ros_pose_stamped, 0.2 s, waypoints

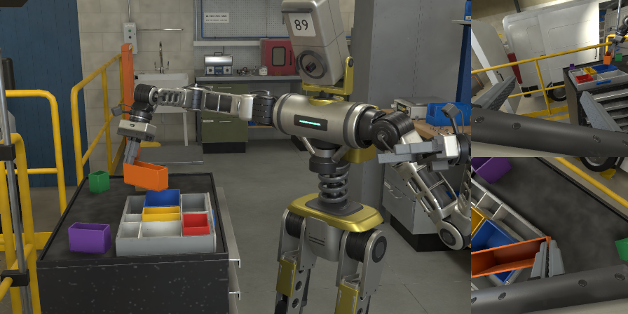R 457 -408 146, 41 8 -91, 19 -98 1, 2. L 300 361 286, 75 -66 -7, -63 -66 -41, 110. Base. Camera 1313 911 586, -68 -68 -27, -71 70 0
right_pose: {position: {x: 0.4570, y: -0.4075, z: 0.1464}, orientation: {x: -0.972, y: -0.095, z: -0.212, w: 0.018}}
right_gripper: {position: 0.0021}
left_pose: {position: {x: 0.3002, y: 0.3611, z: 0.2865}, orientation: {x: 0.613, y: -0.398, z: 0.674, w: 0.102}}
left_gripper: {position: 0.1100}
base: {forward: 0.0000, left: 0.0000, turn_left: 0.000}

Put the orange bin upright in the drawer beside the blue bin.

right_pose: {position: {x: 0.4604, y: -0.3827, z: 0.1464}, orientation: {x: -0.965, y: 0.153, z: -0.210, w: -0.032}}
right_gripper: {position: 0.0001}
left_pose: {position: {x: 0.3005, y: 0.3612, z: 0.2860}, orientation: {x: 0.613, y: -0.398, z: 0.674, w: 0.102}}
